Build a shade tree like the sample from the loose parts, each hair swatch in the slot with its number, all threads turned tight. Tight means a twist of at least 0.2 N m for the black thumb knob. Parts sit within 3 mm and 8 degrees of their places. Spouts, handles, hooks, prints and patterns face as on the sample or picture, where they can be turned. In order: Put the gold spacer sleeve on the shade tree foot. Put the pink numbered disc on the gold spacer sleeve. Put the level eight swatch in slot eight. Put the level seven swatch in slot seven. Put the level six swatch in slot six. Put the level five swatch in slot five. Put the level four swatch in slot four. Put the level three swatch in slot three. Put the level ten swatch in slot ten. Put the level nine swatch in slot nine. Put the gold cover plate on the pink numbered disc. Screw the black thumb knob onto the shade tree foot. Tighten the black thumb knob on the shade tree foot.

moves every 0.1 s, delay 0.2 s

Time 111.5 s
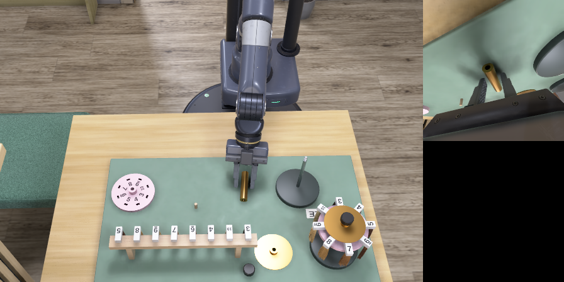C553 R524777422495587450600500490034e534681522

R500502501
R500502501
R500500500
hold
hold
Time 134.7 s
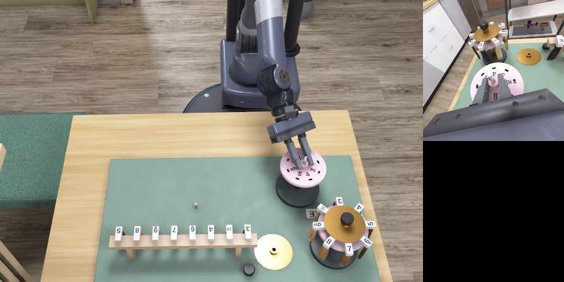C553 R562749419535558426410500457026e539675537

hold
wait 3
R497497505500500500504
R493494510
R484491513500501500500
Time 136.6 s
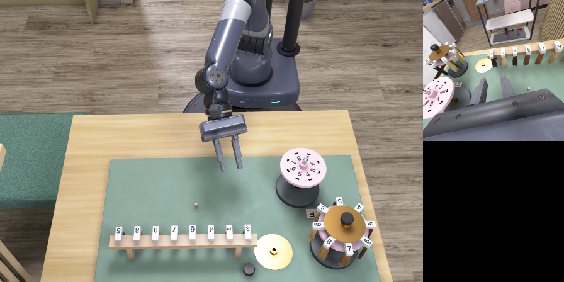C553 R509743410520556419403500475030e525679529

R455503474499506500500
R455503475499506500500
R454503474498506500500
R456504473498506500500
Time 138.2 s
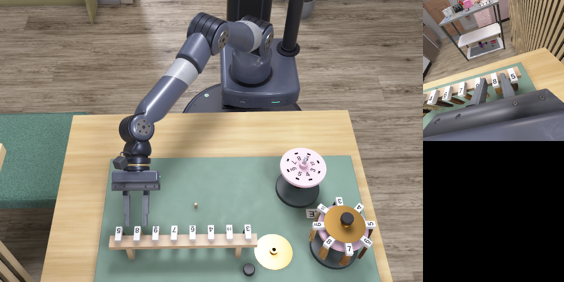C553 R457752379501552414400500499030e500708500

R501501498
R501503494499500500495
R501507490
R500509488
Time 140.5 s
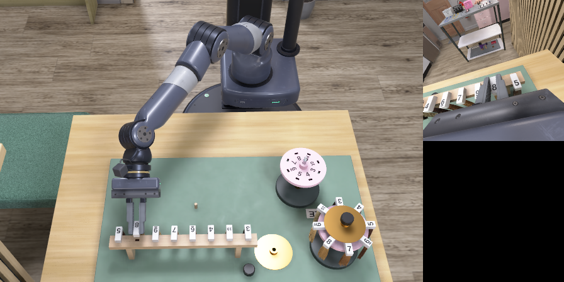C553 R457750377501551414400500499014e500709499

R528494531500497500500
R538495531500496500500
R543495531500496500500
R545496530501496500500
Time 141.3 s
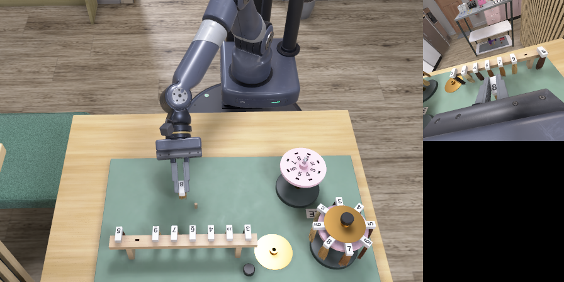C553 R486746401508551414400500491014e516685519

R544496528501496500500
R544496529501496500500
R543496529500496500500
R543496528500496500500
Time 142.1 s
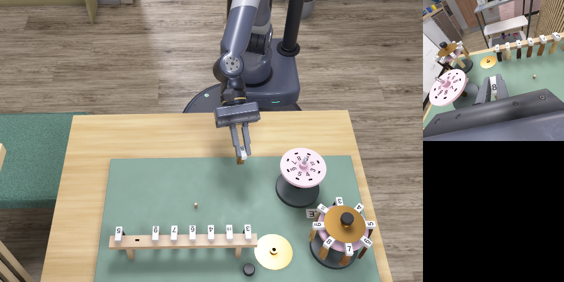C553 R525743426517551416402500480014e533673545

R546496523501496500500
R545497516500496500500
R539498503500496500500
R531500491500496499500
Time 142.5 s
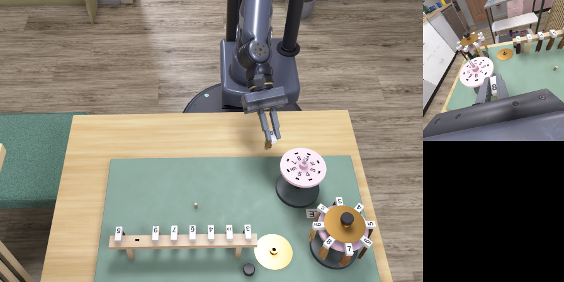C553 R548742437523551417404499473014e538671560

R521504484500497499500
R513506484
R506505491
R501503497
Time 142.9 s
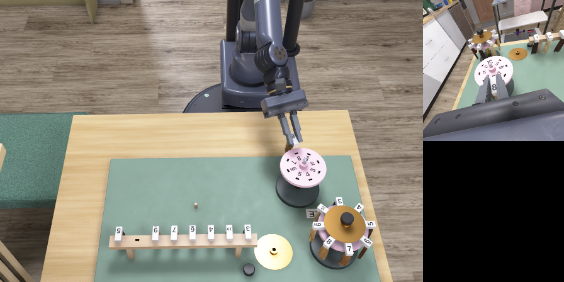C553 R557743433526551418405500469014e539671555

R499502500
hold
hold
R500500501
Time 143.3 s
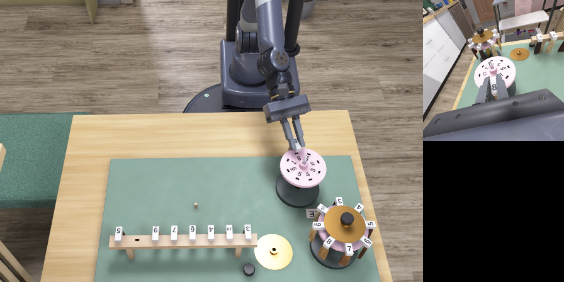C553 R558745431526551418405500469014e539672551

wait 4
R499500500
R498500500
hold
hold
hold
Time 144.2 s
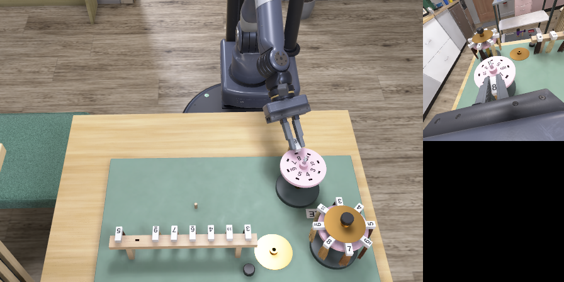C553 R558745431526551418405500469014e539672551

R500501500
R499502500
R499503500
R499504500
R500505500
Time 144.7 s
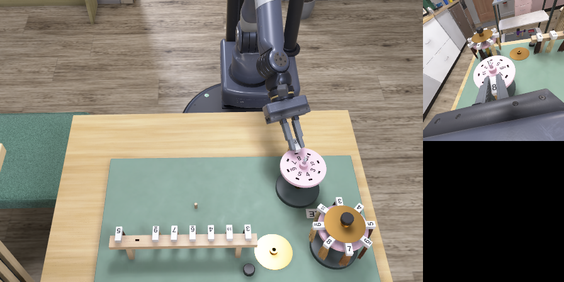C553 R558745431526551418405500469014e539672551

R500504501
R500504501
R499503501
R499502501
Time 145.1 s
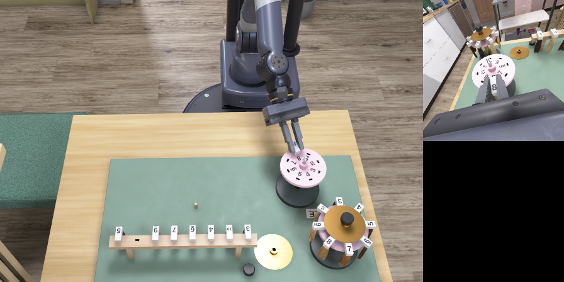C553 R558747431527551418405500469014e539672550

hold
hold
hold
R499500501500500500510
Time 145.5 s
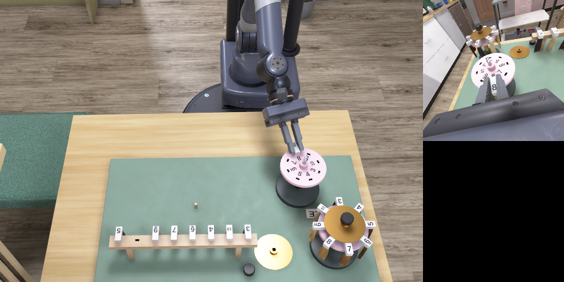C553 R558748431527551418405500469014e539672549

hold
hold
hold
hold
hold
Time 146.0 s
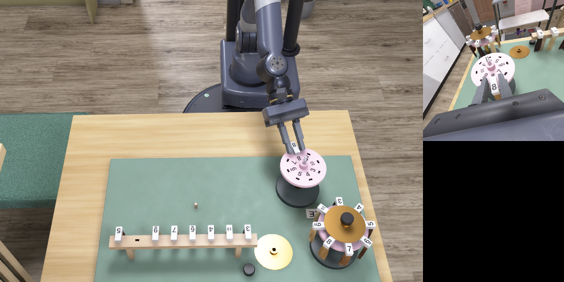C553 R558748431527551418405500469024e539672549

R499494503
R498489505
R493487504
R486488499500501500506
R476492489500502500500
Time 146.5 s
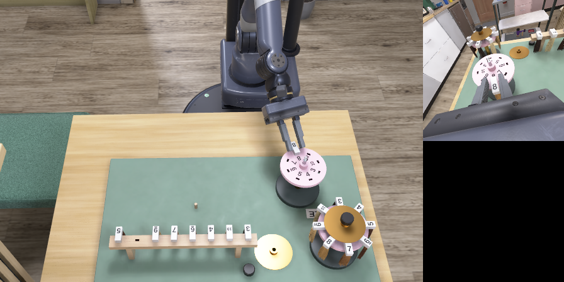C553 R557745432526551418405500469024e539672553

R467496480501504500500
R461500474501505500500
R459502471500505500500
R459503471500505500500
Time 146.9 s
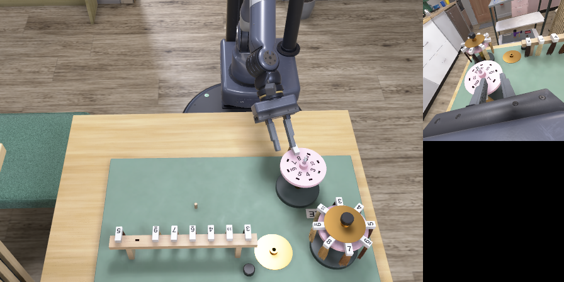C553 R548743428524552418404500472030e538672550

R458503470500505501500
R459503471500505501500
R458503471500505500500
R458502471500505500500
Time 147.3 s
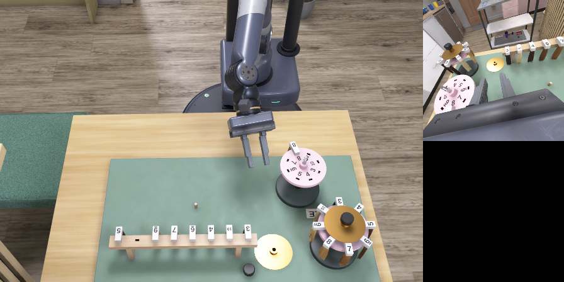C553 R527744413517552416402500480030e532676534

R459502471500505500500
R459502471500505500500
R459503471500505500500
R460503471500505500500
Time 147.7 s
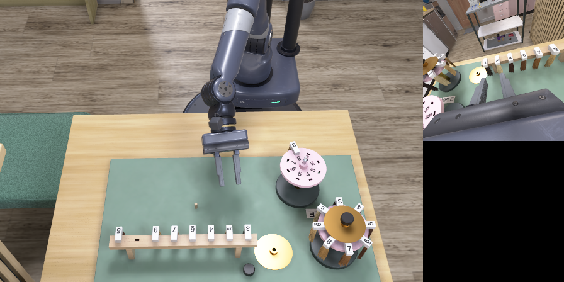C553 R511745402512553416401500486030e527680525

R459502471500505501500
R460503472500505501500
R463504475500504500500
R472507481500503500500
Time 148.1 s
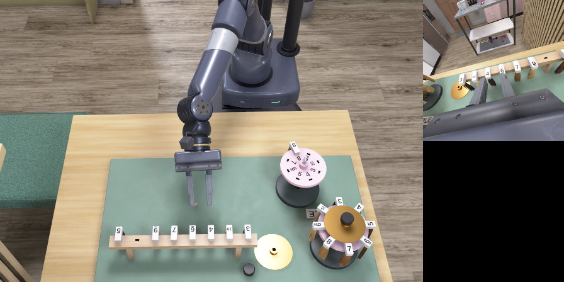C553 R491747387504554416400499494030e517691510

R481509488500503500500
R491507494
R497503499
R500501501
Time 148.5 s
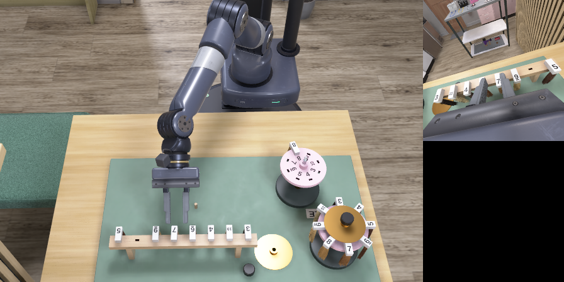C553 R480750380501554416400500499030e513698504

hold
R500500501
hold
hold
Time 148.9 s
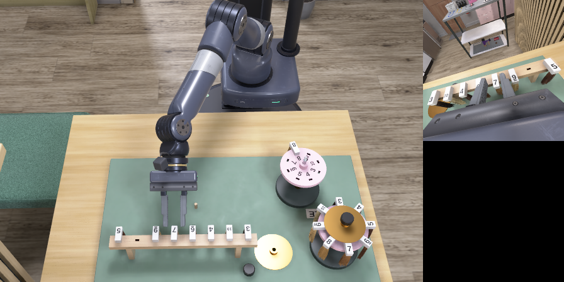C553 R479752379501554416400500499030e512699503

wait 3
R501498502
hold
R501499501
hold
hold
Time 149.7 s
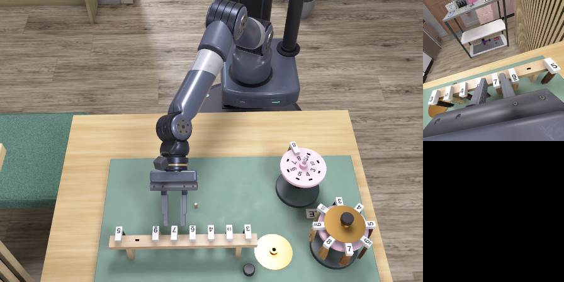C553 R480751379501554416400500499030e512698503

R500501498
R500504495499500500495
R500507491
R499510488
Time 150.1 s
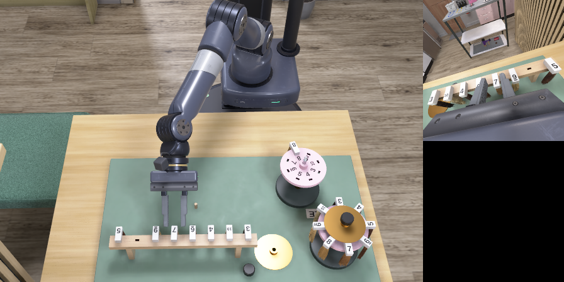C553 R480752378501554416400500499029e512699502

R499509490500499500500
R500506494
R500502498
hold
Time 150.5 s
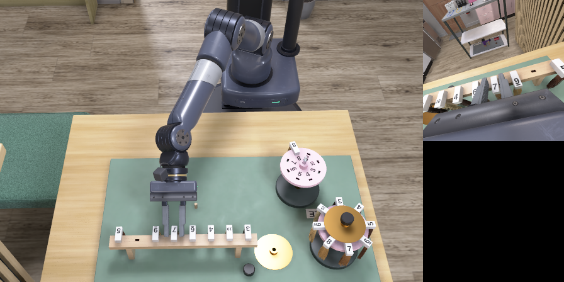C553 R479756374501553416400500498025e511704498

hold
R501499501500500500484
hold
hold
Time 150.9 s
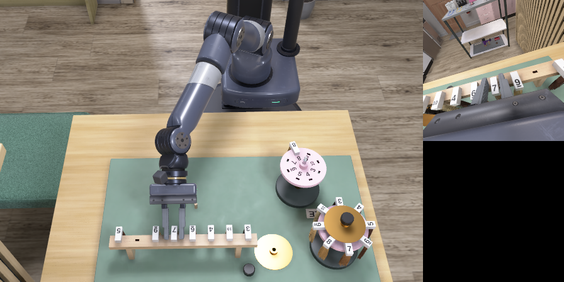C553 R479757373501554416400500498022e511704498

hold
hold
hold
R500493501
R500487502
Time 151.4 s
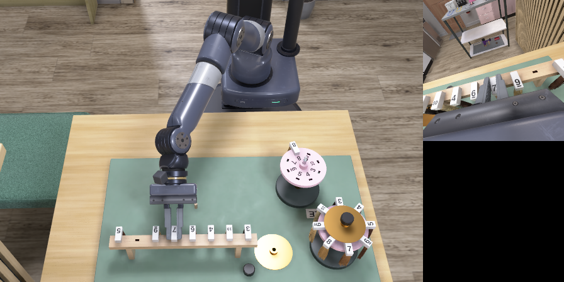C553 R479757373501554416400500498014e511704498

R500482509
R501483516
R505486522499498500500
R510492525500495500500
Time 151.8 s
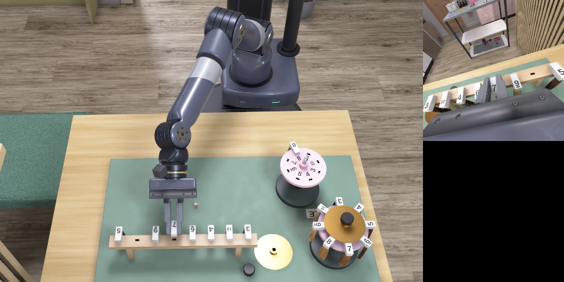C553 R480751377501553415400500498014e512700502

R520494528500490500500
R530494530500486500500
R535494531500484500500
R537494530500482500500
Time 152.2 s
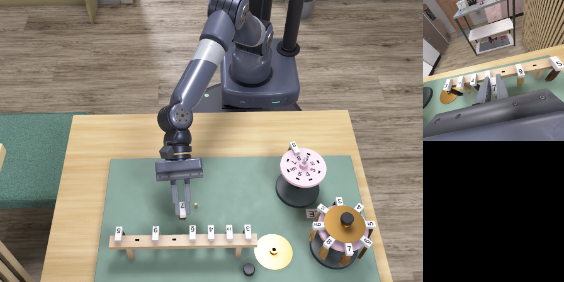C553 R486748387510553416401500487014e513694508

R537494529501482500500
R538495529501482500500
R538495529500482500500
R538495530500482500500
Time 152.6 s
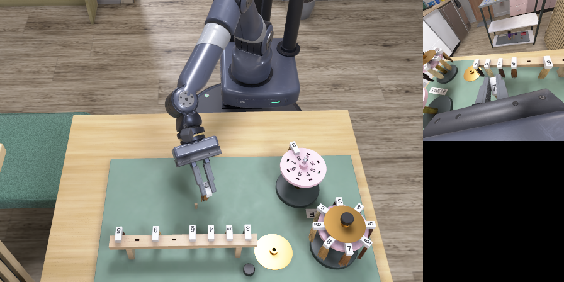C553 R502746400531553421407499462014e517686517

R538494531500482500500
R538495530500482499500
R538495529501482499500
R538495528501481500500
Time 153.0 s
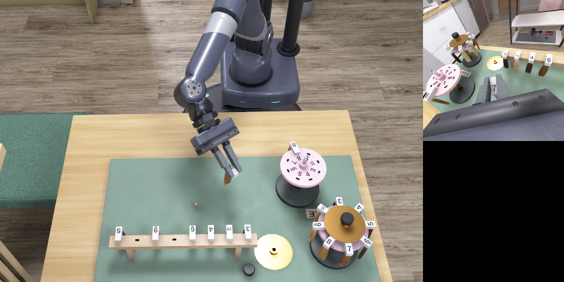C553 R521744414553553434422499437014e521681524

R540496526500482500500
R541497522500483500500
R540498514501485500500
R537500505500487500500
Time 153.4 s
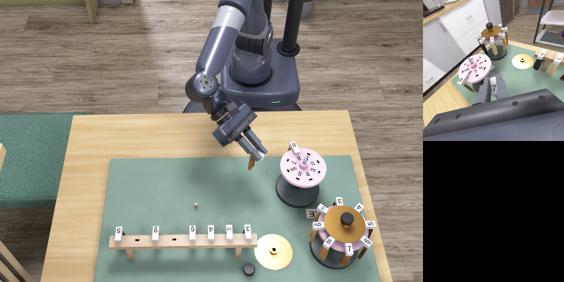C553 R539742425569553451442499419014e525679527

R528503499500491500500
R520506497500495500500
R510505498
R503504500
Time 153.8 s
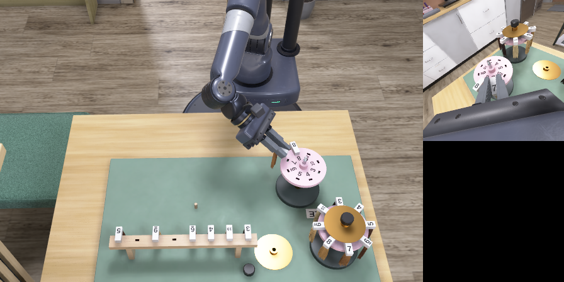C553 R552743426575554461454499411014e528680524

hold
R499501500
hold
hold
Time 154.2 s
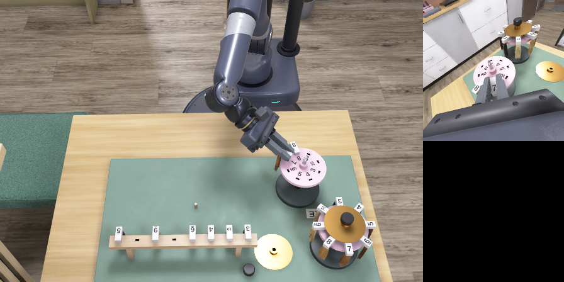C553 R553745425575554461454499411014e528681523

hold
hold
hold
hold
R500500501
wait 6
R499500501
R499502501
R500503501
R500504501
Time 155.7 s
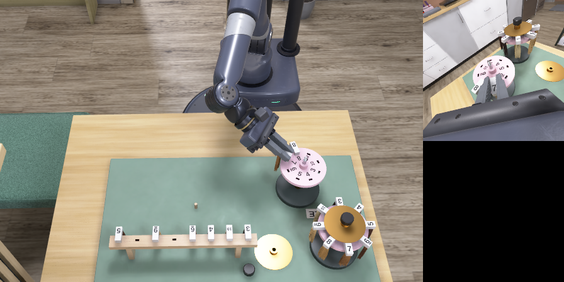C553 R552745426575554461454499411014e528681523

R500504501
R500504501
R500504501
R499503501
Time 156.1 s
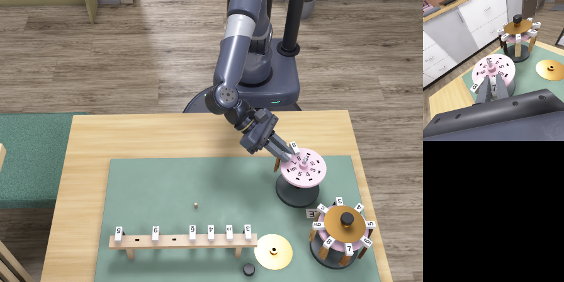C553 R553747426575553461454499411014e528681523

hold
hold
hold
R500499501500502500500
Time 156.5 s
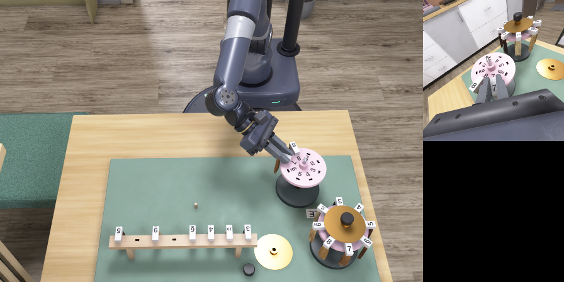C553 R553748426575553461454499411014e528681522

R500499502500506500500
R502499504500511500500
R503499506500514500500
R503499506500516500500
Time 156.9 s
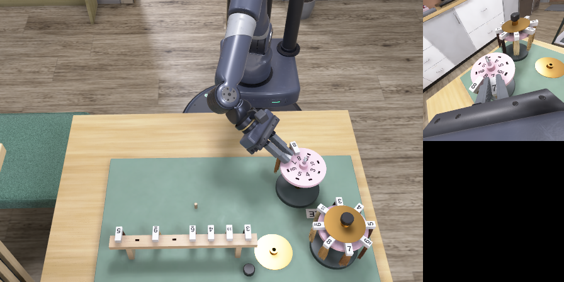C553 R553748426571553454446499416014e529679526

R503499506500518500500
R504499506500518501500
R504499505500518501500
R504499504500517500500
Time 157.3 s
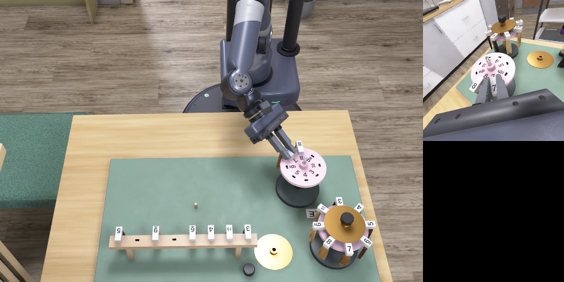C553 R555748428557553438426499432014e534675537

R505500505500517500500
R505500504501517500500
R504500504501516500500
R503499503500512500500
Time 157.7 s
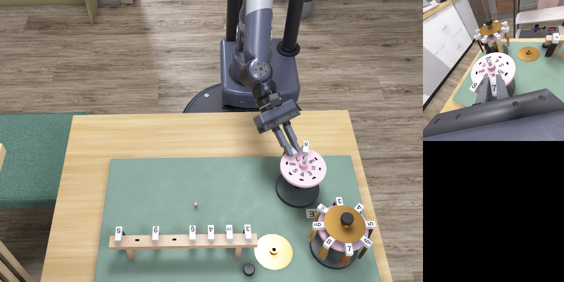C553 R557748430538554425411499454014e538673546

R502499503500507500500
R500500502500503500500
hold
R499500501
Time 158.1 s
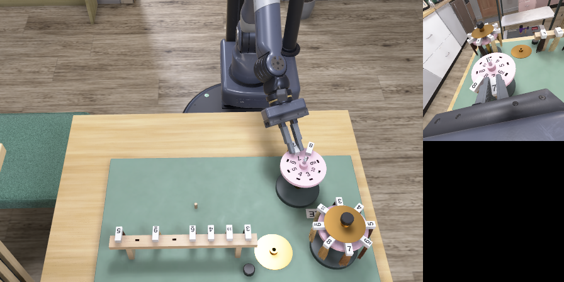C553 R558748431529553420406500466014e539672549

hold
R499500501500500500510
hold
hold
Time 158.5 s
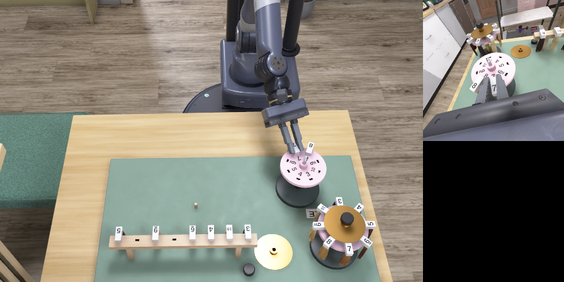C553 R558748431528553420406500466018e539672549

hold
hold
hold
R499494503
R497489505500500500506
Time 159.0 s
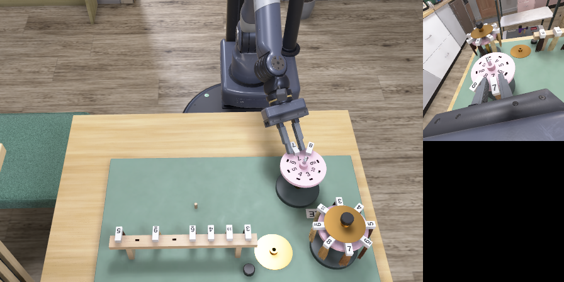C553 R558748431528553420406500466024e539672549

R492487504
R486488498500502500500
R476492487501503500500
R468497477500504500500
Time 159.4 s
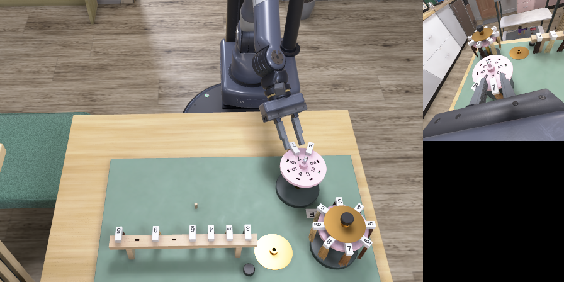C553 R556744432528553420406499466030e538672552

R462502470500506500500
R461503468500506500500
R461503468500506500500
R460503467500506500500
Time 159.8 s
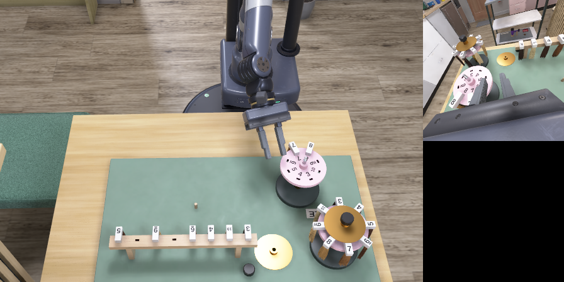C553 R539743420522554419403500474030e536674542

R460503467500506500500
R459504467500506501500
R460503468500506501500
R461503468500506500500
